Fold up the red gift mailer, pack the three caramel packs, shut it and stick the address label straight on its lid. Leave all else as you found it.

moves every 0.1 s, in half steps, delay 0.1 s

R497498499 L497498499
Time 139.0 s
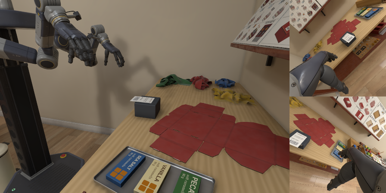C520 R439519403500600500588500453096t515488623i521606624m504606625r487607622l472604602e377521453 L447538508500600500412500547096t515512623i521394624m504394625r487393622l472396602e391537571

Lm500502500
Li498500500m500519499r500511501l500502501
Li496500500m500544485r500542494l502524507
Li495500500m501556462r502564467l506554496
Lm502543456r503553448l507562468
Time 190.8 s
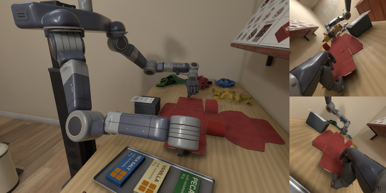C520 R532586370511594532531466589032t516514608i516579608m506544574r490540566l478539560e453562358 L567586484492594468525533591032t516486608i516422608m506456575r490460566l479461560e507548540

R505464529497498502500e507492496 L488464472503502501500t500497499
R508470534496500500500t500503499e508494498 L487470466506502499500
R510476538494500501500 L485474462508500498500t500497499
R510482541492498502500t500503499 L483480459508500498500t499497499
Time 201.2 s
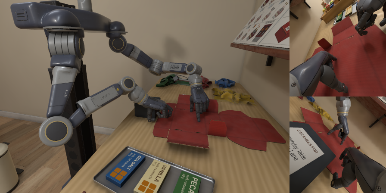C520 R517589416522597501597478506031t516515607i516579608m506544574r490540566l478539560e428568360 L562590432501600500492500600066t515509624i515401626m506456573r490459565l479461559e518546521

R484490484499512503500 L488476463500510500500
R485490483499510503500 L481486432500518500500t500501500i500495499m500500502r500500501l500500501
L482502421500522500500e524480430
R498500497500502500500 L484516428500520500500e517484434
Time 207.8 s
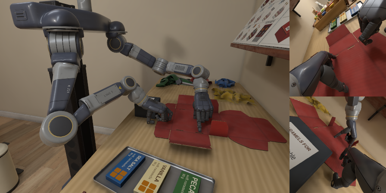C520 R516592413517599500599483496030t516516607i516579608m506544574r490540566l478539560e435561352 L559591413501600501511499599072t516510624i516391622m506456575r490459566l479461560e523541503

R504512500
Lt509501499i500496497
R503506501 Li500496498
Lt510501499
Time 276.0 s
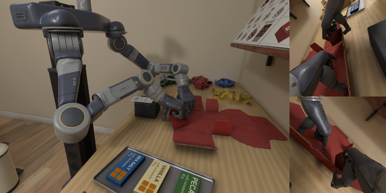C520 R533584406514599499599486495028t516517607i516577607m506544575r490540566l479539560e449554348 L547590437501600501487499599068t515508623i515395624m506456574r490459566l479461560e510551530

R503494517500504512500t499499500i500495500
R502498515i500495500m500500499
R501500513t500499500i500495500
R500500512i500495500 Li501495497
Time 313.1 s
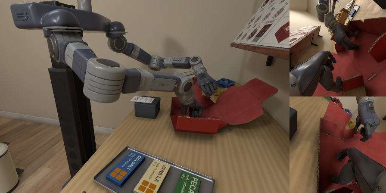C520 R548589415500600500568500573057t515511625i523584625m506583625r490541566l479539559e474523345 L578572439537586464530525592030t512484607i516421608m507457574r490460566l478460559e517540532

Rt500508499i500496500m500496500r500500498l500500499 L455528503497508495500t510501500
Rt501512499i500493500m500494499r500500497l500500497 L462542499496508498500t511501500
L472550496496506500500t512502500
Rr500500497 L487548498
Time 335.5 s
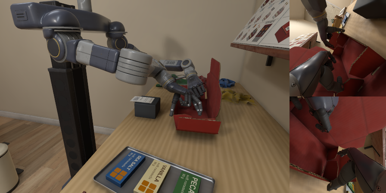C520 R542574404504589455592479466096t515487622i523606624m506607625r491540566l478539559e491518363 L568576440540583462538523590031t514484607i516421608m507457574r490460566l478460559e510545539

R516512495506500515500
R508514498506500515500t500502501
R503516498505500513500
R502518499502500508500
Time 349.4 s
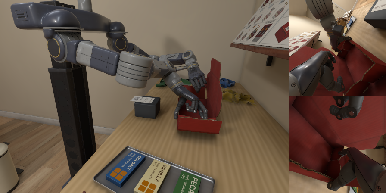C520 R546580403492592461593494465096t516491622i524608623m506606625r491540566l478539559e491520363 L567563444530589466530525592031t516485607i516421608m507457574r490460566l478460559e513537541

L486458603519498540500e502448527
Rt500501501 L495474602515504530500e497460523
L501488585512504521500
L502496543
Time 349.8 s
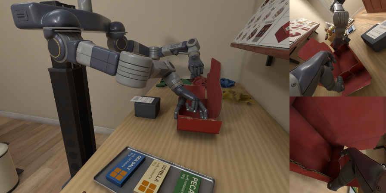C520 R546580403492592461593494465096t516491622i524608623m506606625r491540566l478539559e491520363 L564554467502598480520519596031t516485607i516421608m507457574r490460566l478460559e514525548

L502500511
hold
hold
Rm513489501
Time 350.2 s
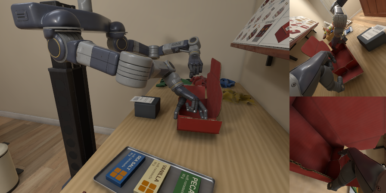C520 R546580403491592461593494465096t515490622i524608623m506606625r491540566l478539559e491520363 L564553472497598482520518596031t516485607i516421608m507457574r490460566l478460559e513523549

Rt501502500
Ri491504497 L502502499
Ri491504497
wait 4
Lt500500501i500499502m500500501
Lt501504508i500493510m499499512
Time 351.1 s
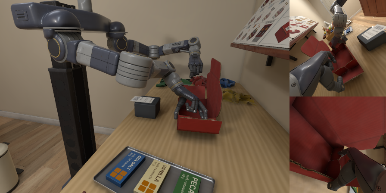C520 R546580403491592461593494465096t516491622i524608623m506606625r491540566l478539559e491520363 L564554472497598483520518596031t516485607i516421608m507457574r490460566l478460559e513523549

Rt501501501 Lt501513515i502483516m498490532
Lt498522515i505476514m499461547
Ri490504497 Lt499522508i506484507m500441538
Lt500514501i506494501m501454519
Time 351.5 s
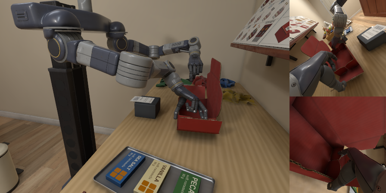C520 R546580403491592461593494465096t515489622i524608623m506606625r491540566l478539559e491520363 L564554472497598483520518596070t516502624i519398625m504436616r490460566l478460559e513523549

Lt500507498i504498499m501473502
Lm501488499
Lt499502500
Ri490504497
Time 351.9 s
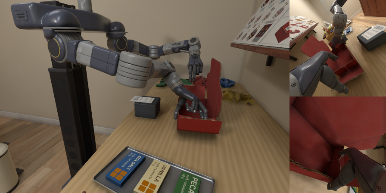C520 R546580403491592461593494465096t515489622i524608623m506607625r491540566l478539559e491520363 L564554472497598483520518596096t515512623i523399626m506396625r490460566l478460559e513523549

Rt502502500
hold
Rt502502500
hold
hold
Ri490504497
Ri490504497m513488501
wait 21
Rt501501500
hold
hold
Ri490504497
hold
hold
hold
hold
hold
hold
hold
Ri489504497
hold
hold
hold
hold
hold
hold
hold
hold
hold
hold
hold
hold
hold
Rt500500501
hold
hold
hold
hold
hold
hold
Ri489503497
Ri489503497
Ri489503497
Ri489503497
Rt502503500i489503497
Ri489503497
hold
hold
hold
hold
hold
hold
hold
hold
hold
hold
hold
Rm514488500
hold
hold
Ri489503497m514488501
Ri489503497
Ri489503497
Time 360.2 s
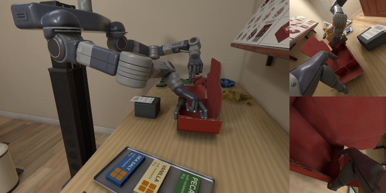C520 R546580403492592461593494465096t516491622i524608623m506607625r491540566l478539559e491520363 L564554472497598483520518596096t515512623i523398626m506393625r490460566l478460559e513523549

Ri489503497
Ri489503497m514488501
Ri489503497
Ri489503497
Ri489503497
Ri489503497m514488502
Ri489503497
Ri489503497m514488502
hold
hold
hold
hold
Rm514487501
hold
hold
hold
hold
Ri489504497
hold
Rm514487500
hold
hold
hold
Rm514488501
hold
hold
Rm514488501
hold
hold
hold
Rm514488501
hold
hold
hold
hold
hold
hold
hold
Rm514489501
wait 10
Rm515488502
hold
hold
hold
Rm514487501
hold
hold
hold
Rm514487500
Lt500497501i500498500m500502501
L502502511t500486502i500507500m500510501
L505504529t500484501i500510500m500513500
L509506539501500502500i500511500m500511500
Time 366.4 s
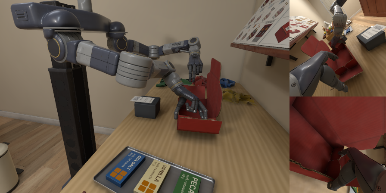C520 R546580403492592461593494465096t516491622i524608623m506606625r491540566l478539559e491520363 L565554474497598483520518596089t515505625i523402626m506399626r490460566l478460559e513523549

L510508541t500491500i500510500m500511500
L510508541t500494500i500511500m500512500e493496508
L508508542t500493500i500509500m500511500e494492510
Rt500501500i488503497 L508510542i500503500m500505500
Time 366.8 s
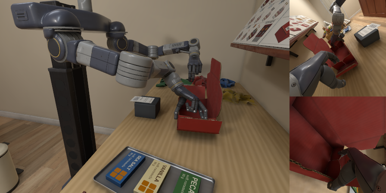C520 R546580403492592461593494465096t516491622i524608623m506606625r491540566l478539559e491520363 L567556484497598483520517596062t515492625i523416626m506414625r490460566l478460559e511524551

L509512539t500496500i500502500m500503500
L508520534497502502500t500497500i500502500m500503500
Rm515488501 L505528529494502501500t500488499i500508499m500507499r500500498l501500498
L504534523492500502500t500496500i500502500m500502500r499500500l501501500
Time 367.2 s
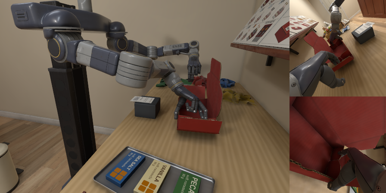C520 R546580403492592461593494465096t516492622i524608623m506606625r491540566l478539559e491520363 L569560492496598481520520596053t515487624i523419626m506419625r490460566l478460559e510525553

L502540515490500503500t500501500i500498500m500498500r500500501
Rm515488501 L501542509488500503500
L501542506488500503500t500504500m500498500l500500501e496520493
L497534483492500502500
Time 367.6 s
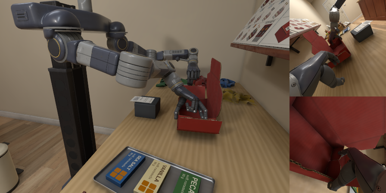C520 R546580403492592461593494465096t516492622i524608623m506606625r491540566l478539559e491520363 L569568495494596472520528594052t515486624i523419626m506419625r490460566l479461559e508531552

Ri489504497m515488501 L489520446
L484504424496500500500
Rt501500501 L483488422491500501500
L482484425483500503500e503518485
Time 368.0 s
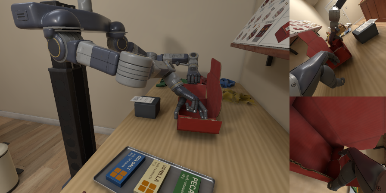C520 R546580403492592461593494465096t516492622i524608623m506607625r491540566l478539559e491520363 L567572483493594468520533592053t515487624i523419626m506419625r490460566l479461560e508535549

L482490425475500505500e500528479
L482504421472500507500m500492501e499540470
Ri489498499 L482510421474502506500m500487502e499542466
Rt504503501i491492503m511501499 L484510428477502504500m500486502e498536469
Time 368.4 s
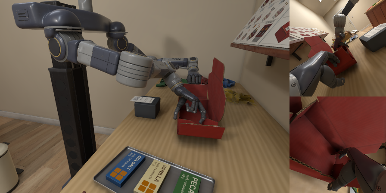C520 R546580403491592461594494465096t514489622i521617619m512593627r491540566l478539559e491520363 L564570468490586451517550585049t515487624i523420625m506427624r490460566l479461560e507542545

Rt503502500i496492503m504509498 L485508442483500503500m500490501e498528473
Rt500500501i501493503m496515498 L487504457m500499500e501516481
Ri503493503m493516498 L488502468m500502500e505504488
Ri503497501 L492500475504500500500m500504500
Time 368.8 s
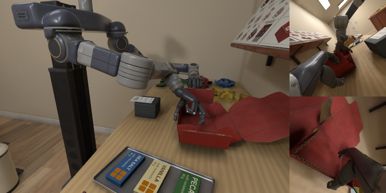C520 R545582403489591461594497466096t517491623i522606624m510600626r491540566l478539559e491520363 L561572455488581442517559579055t515487624i523419626m506416626r490460566l479461560e507548539

Rt499499499m496504499 L495500480511500498500
L495498487510500497500m500502499
Ri500503499
Rt500501500
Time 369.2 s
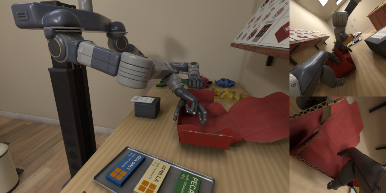C520 R545582403489591461594497466096t515490623i525602625m505607625r491540566l478539559e491520363 L560572452489584447517554582053t515487624i523419625m506419625r490460566l479461560e509547539

Rt501502501m501500500 Li501500500
Rt501503501
Ri499501499 L497500499m500499501
hold
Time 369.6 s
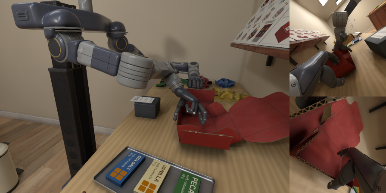C520 R545581403489591461594497466096t515491623i525605625m506607625r491540566l478539559e491520363 L560572452489584447517554582053t515487624i524420625m506420625r490460566l479461560e508547539

L495498499
Rt501500500
hold
Lm501500500
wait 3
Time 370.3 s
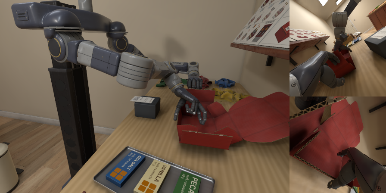C520 R545582403489591461594497466096t515492623i523601626m506607625r491540566l478539559e491520363 L560572452489584447517554582053t515487624i524420625m507419626r490460566l479461560e508547539

Rt502500499
hold
Rt501500500 Lm500499499
Rt501500500
Rt501500500
Rt501500500 Lm499499500
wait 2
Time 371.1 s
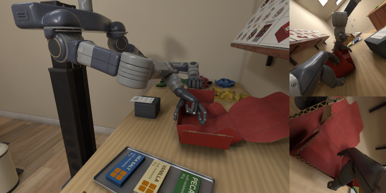C520 R545582403489591461594497466096t516492623i523601626m506607625r491540566l478539559e491520363 L560572452489584447517554582053t515487624i524420625m506419625r490460566l479461560e508547539

Rt500501500 Lm500500501
hold
hold
hold
hold
hold
Rt500499500
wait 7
Lm501501499
hold
hold
Li499499500m500499500
hold
hold
hold
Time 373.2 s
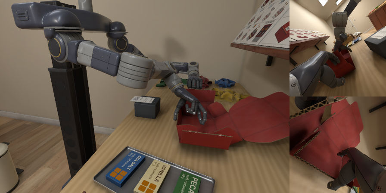C520 R545582403489591461594497466096t516491623i523602626m506607625r491540566l478539559e491520363 L560572452489584447517554582053t515487624i523419625m507419625r490460566l479461560e508547539

Lm499500501
hold
hold
Li501499500
hold
hold
Rt501500500
hold
hold
hold
hold
Li500499500
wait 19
Li500498500
Rt501500500
hold
hold
Li500499500
hold
hold
hold
hold
hold
hold
hold
hold
hold
hold
Li500499500
Li500499500
Li500500501
Li500500501
Li499500500
Li500500499
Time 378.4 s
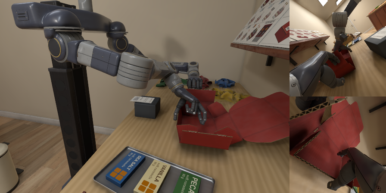C520 R545582403489591461594497466096t516491623i524603625m506607625r491540566l478539559e491520363 L560571452489584447517555582053t515487624i524419626m506419626r490460566l479461560e508547539

hold
hold
hold
Lm501500499
hold
Lm501499499
Lm500499500
hold
hold
hold
Lm500499501
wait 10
Lm499500499
hold
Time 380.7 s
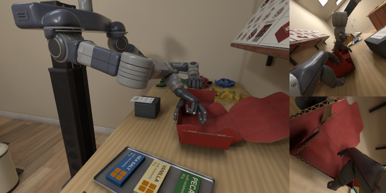C520 R545582403489591461594497466096t517492623i524604625m506607625r491540566l478539559e491520363 L560572452489584447517555582053t515487624i524419625m507419626r490460566l479461560e508547539

hold
Rt500501500 Lm500499500
hold
hold
hold
Lm500499501
Lm501499501
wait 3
Rt499500500
hold
hold
Rt500497501
Rt500496500
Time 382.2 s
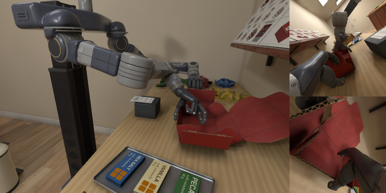C520 R545582403489591461594497466096t516492623i524604625m506607625r491540566l478539559e491520363 L560572452489584447517554582053t515487624i524419625m507419626r490460566l479461560e508547539

Rt500496500
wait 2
Lm499500499
hold
Rt500501500
hold
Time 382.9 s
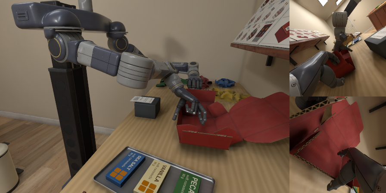C520 R545582403489591461594497466096t515487623i524604625m506607625r491540566l478539559e491520363 L560572452489584447517554582053t515487624i524419625m506419625r490460566l479461560e508547539

Rt500502500
Rt500501500 Lm500500501
Rt500499500
hold
Lm501500500
hold
Lm501499500
Rt501501500
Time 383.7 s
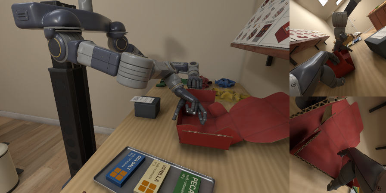C520 R545582403489591461594497466096t515488623i524604625m506607625r491540566l478539559e491520363 L560572452489584447517554582053t515487624i524419625m507419625r490460566l479461560e508547539

hold
Lm500499500
Rt500501500
hold
Rt500500501
hold
Rt500499500
Lm499499500
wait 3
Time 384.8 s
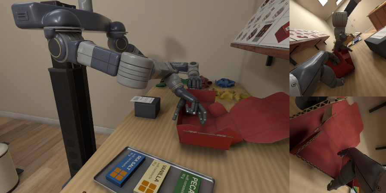C520 R545582403489591461594497466096t515487623i524604625m506607625r491540566l478539559e491520363 L560572452489584447517554582053t515487624i524419625m506419625r490460566l479461560e508547539

Rt501501500
hold
Lm501500500
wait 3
Rt501501500
Rt501503500
Rt500501500
Rt499498500
hold
Rt500500501
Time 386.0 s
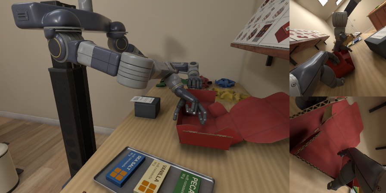C520 R545582403489591461594497466096t515489623i524604625m506607625r491540566l478539559e491520363 L560572452489584447517554582053t515487624i524419625m507419625r490460566l479461560e508547539

Rt501500500
Rt501500500
hold
Lm499500500
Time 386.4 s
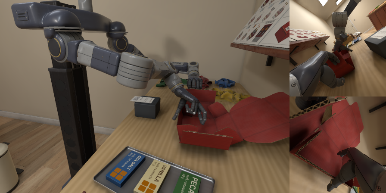C520 R545581403489591461594497466096t515486622i524604625m506607625r491540566l478539559e491520363 L560572452489584447517554582053t515487624i524419625m507419625r490460566l479461560e508547539

R499494498t501504501i500495500m500494500 L501498506504502500500
R499476498i500488500m500487500e502482496 L509496536516504495500
R499456498t500504501m500487500 L518490563526506494500
R500444500t500502501m500488500 L520482574528506493500e518446522
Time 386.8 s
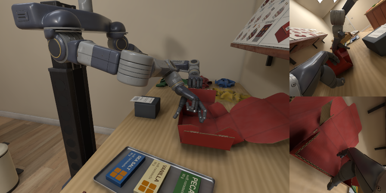C520 R545578403489591461594497466092t515490623i523594627m506598625r491540566l478539559e491519363 L562571458489588454520547586053t515487624i524419625m506419625r490460567l479461560e509544540

R499444498503494501500i500492499m500488500 L515474570526504494500m501500500e513444522
R501462495513468502500i500487500m500488500 L510454552524502493500e514444520
R501482490523442503500t500502501i500498500m501500500 L506432531522500494500e518438515
R499490487527430503500t500515502i500496500m500497500r500500499l501500499 L501418509519500496500
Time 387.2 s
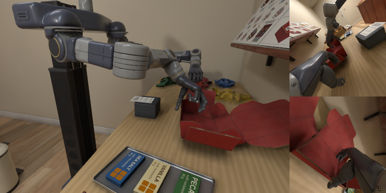C520 R547568403494594466598500482077t515491624i524583625m506583625r491540566l478539559e488513358 L566564472493596472524529593053t515487624i524419625m506419625r490460567l479461560e512533546

R498492489528428504500t500505500i500496500m500496500r499500500l501500500 L496422493514500496500
R498494492525428507500t500509499i500495500m500495500 L495450475507498492500
R500496496520428507500t500505498i500497500m500496500r500500501 L493480465499496491500
R499498498518428508500t500509499i500499500 L493494460497496490500e504498495
